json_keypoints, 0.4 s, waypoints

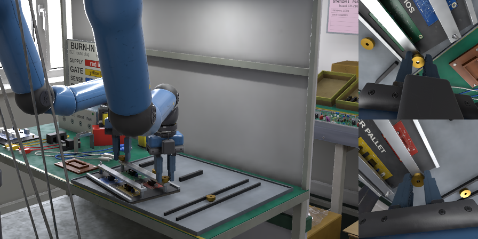R 469 37 58, 0 0 -100, 87 -49 0, 24. L 509 267 57, 0 0 -100, -55 83 0, 24. Base. Camera -534 -978 572, 70 67 -24, 69 -72 0
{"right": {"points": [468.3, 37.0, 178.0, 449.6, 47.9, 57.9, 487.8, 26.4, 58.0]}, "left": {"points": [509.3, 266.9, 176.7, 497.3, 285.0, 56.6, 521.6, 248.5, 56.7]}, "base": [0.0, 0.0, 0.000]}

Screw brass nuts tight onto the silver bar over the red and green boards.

{"right": {"points": [468.4, 37.1, 176.0, 445.3, 50.4, 55.9, 492.2, 23.9, 56.0]}, "left": {"points": [509.3, 266.9, 176.8, 493.4, 290.9, 56.6, 526.4, 242.2, 57.0]}, "base": [0.0, -0.2, 0.000]}
